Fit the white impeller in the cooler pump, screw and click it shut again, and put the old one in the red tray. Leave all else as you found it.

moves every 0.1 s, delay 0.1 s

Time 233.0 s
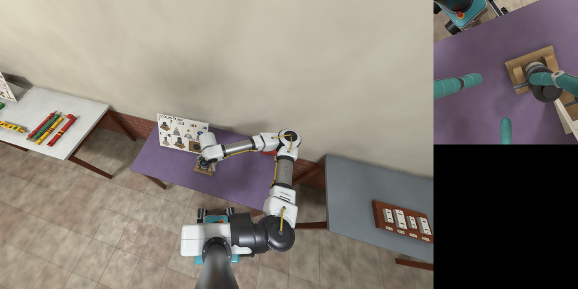C561 R490734337500600500461500592070t500458699i536521699m465521699e581657334

done
